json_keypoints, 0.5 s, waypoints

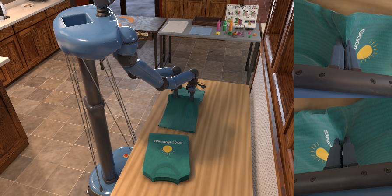R 618 -75 906, 0 0 -100, -68 -73 0, 8. L 523 13 906, 0 0 -100, 69 73 0, 6. Base. Camera -279 -1371 2034, 30 75 -58, 92 -40 -4
{"right": {"points": [617.3, -74.7, 1025.6, 627.3, -64.4, 905.6, 607.8, -85.1, 905.6]}, "left": {"points": [523.1, 13.2, 1026.3, 532.0, 22.8, 906.3, 514.0, 3.7, 906.3]}, "base": [0.0, 0.0, 0.000]}

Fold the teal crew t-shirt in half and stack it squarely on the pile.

{"right": {"points": [616.7, -74.9, 1068.0, 626.6, -64.8, 948.0, 607.6, -85.1, 948.0]}, "left": {"points": [522.4, 13.6, 1067.7, 531.6, 23.7, 947.7, 512.8, 3.6, 947.7]}, "base": [0.0, 0.1, 0.000]}
